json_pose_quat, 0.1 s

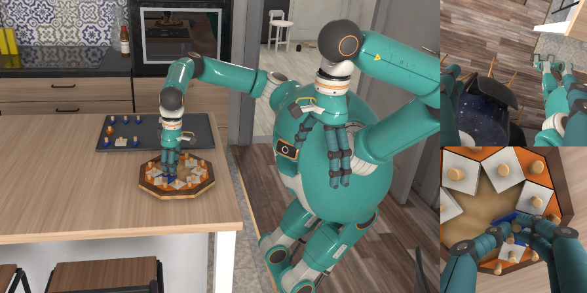R 525 -38 56, 2 2 -100, 59 81 3, 4, tips 0 -11 146, 12 11 146, -12 9 146. L 336 425 321, 0 0 -100, 0 -100 0, 126, tips 0 75 145, 12 -74 147, -12 -74 147. Base. Camera 752 968 702, -31 -82 -48, -94 34 3
{"right": {"position": [0.525, -0.038, 0.056], "rotation": [0.007, 0.309, 0.951, 0.014], "gripper": 0.004, "thumb": [0.000, -0.011, 0.146], "index": [0.012, 0.011, 0.146], "middle": [-0.012, 0.009, 0.146]}, "left": {"position": [0.336, 0.425, 0.321], "rotation": [0.001, 1.000, 0.000, 0.000], "gripper": 0.126, "thumb": [0.000, 0.075, 0.145], "index": [0.012, -0.074, 0.147], "middle": [-0.012, -0.074, 0.147]}, "base": [0.000, 0.000, 0.000]}

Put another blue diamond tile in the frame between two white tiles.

{"right": {"position": [0.525, -0.038, 0.051], "gripper": 0.000, "thumb": [0.000, -0.009, 0.145], "index": [0.012, 0.009, 0.145], "middle": [-0.012, 0.008, 0.145]}}
